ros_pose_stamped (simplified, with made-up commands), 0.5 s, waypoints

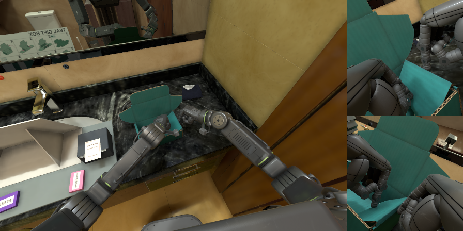R 542 -120 76, 21 50 -84, 77 44 46, 0, tips 17 37 67, 14 41 105, 5 37 62, -9 34 56, -18 32 50. L 531 -64 54, 19 -35 -92, -98 4 -21, 0, tips 18 -37 68, 14 -41 105, 5 -37 63, -8 -34 56, -19 -33 50. Base. Head -10 51. Camera 127 -14 639, 62 -11 -78, -17 -98 0
right_pose: {position: {x: 0.5424, y: -0.1197, z: 0.0763}, orientation: {x: -0.447, y: -0.849, z: -0.281, w: 0.024}}
right_gripper: {position: 0.0000}
right_thumb: {thumb_x: 0.0172, thumb_y: 0.0368, thumb_z: 0.0674}
right_index: {index_x: 0.0143, index_y: 0.0413, index_z: 0.1047}
right_middle: {middle_x: 0.0053, middle_y: 0.0367, middle_z: 0.0620}
right_ring: {ring_x: -0.0086, ring_y: 0.0341, ring_z: 0.0560}
right_little: {little_x: -0.0185, little_y: 0.0324, little_z: 0.0503}
left_pose: {position: {x: 0.5309, y: -0.0644, z: 0.0536}, orientation: {x: 0.663, y: -0.721, z: 0.196, w: 0.051}}
left_gripper: {position: 0.0000}
left_thumb: {thumb_x: 0.0177, thumb_y: -0.0367, thumb_z: 0.0677}
left_index: {index_x: 0.0143, index_y: -0.0408, index_z: 0.1048}
left_middle: {middle_x: 0.0052, middle_y: -0.0369, middle_z: 0.0629}
left_ring: {ring_x: -0.0081, ring_y: -0.0337, ring_z: 0.0555}
left_little: {little_x: -0.0189, little_y: -0.0328, little_z: 0.0502}
base: {forward: 0.0000, left: 0.0000, turn_left: 0.000}
head: {pan: -0.175, tilt: 0.891}

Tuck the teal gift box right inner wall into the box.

right_pose: {position: {x: 0.5426, y: -0.1186, z: 0.0744}, orientation: {x: -0.447, y: -0.849, z: -0.281, w: 0.024}}
right_thumb: {thumb_x: 0.0172, thumb_y: 0.0369, thumb_z: 0.0674}
right_index: {index_x: 0.0144, index_y: 0.0394, index_z: 0.1040}
right_middle: {middle_x: 0.0052, middle_y: 0.0362, middle_z: 0.0627}
right_ring: {ring_x: -0.0087, ring_y: 0.0341, ring_z: 0.0559}
right_little: {little_x: -0.0184, little_y: 0.0323, little_z: 0.0503}
left_pose: {position: {x: 0.5330, y: -0.0720, z: 0.0387}, orientation: {x: 0.663, y: -0.719, z: 0.200, w: 0.057}}
left_thumb: {thumb_x: 0.0181, thumb_y: -0.0374, thumb_z: 0.0675}
left_index: {index_x: 0.0133, index_y: -0.0462, index_z: 0.1059}
left_middle: {middle_x: 0.0050, middle_y: -0.0364, middle_z: 0.0630}
left_ring: {ring_x: -0.0079, ring_y: -0.0336, ring_z: 0.0556}
left_little: {little_x: -0.0187, little_y: -0.0328, little_z: 0.0509}
base: {forward: 0.0002, left: 0.0000, turn_left: 0.000}
